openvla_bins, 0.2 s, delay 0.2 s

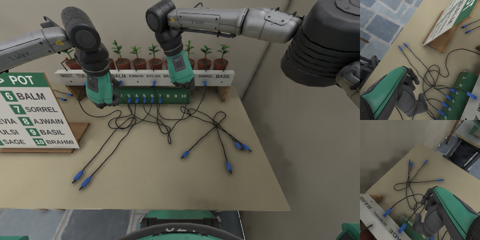R 39 -155 484, 22 3 97, 26 96 -9, 15, tips 18 26 106, 17 68 108, 7 44 74, -10 40 66, -22 39 59. L -232 -89 438, 9 -1 100, 45 -89 -5, 14, tips 17 -27 106, 17 -68 107, 7 -44 74, -10 -40 66, -21 -39 60. Base. Head 0 43. Camera 489, 0 -64 -77

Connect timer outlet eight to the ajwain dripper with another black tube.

128 128 128 128 128 128 40 128 128 128 128 128 128 128 128 128 128 128 128 128 128 128 128 128 128 128 128 128 38 128 128 128 128 128 128 128 128 128 128 128 128 128 128 128 121 129 116 128 128
